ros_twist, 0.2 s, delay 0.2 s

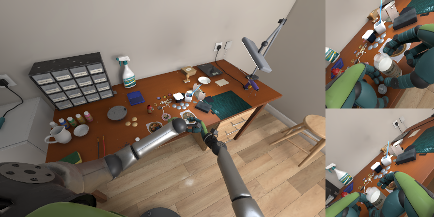R 611 96 61, 0 96 -26, 100 0 0, 60, tips 15 9 124, 24 84 126, 6 84 125, -10 40 67, -21 39 60. L 572 148 14, -1 0 -100, -90 -44 1, 38, tips 15 -20 124, 23 -72 125, 6 -73 125, -10 -40 66, -21 -39 60. Camera 122 33 702, 62 29 -73, 42 -91 0

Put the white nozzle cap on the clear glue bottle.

right_twist: {linear: {x: 0.000, y: 0.000, z: 0.000}, angular: {x: 0.00, y: 0.00, z: 0.00}}
right_gripper: {position: 0.052}
right_thumb: {thumb_x: -0.001, thumb_y: 0.032, thumb_z: 0.000}
right_index: {index_x: 0.000, index_y: -0.026, index_z: 0.000}
right_middle: {middle_x: 0.000, middle_y: -0.031, middle_z: 0.000}
right_ring: {ring_x: 0.000, ring_y: 0.000, ring_z: 0.000}
right_little: {little_x: 0.000, little_y: 0.000, little_z: 0.000}
left_twist: {linear: {x: -0.001, y: -0.003, z: 0.010}, angular: {x: 0.00, y: 0.00, z: 0.00}}
left_gripper: {position: 0.030}
left_thumb: {thumb_x: 0.000, thumb_y: -0.028, thumb_z: 0.000}
left_index: {index_x: -0.001, index_y: 0.023, index_z: 0.004}
left_middle: {middle_x: -0.001, middle_y: 0.029, middle_z: 0.001}
left_ring: {ring_x: 0.000, ring_y: 0.000, ring_z: 0.000}
left_little: {little_x: 0.000, little_y: 0.000, little_z: 0.000}
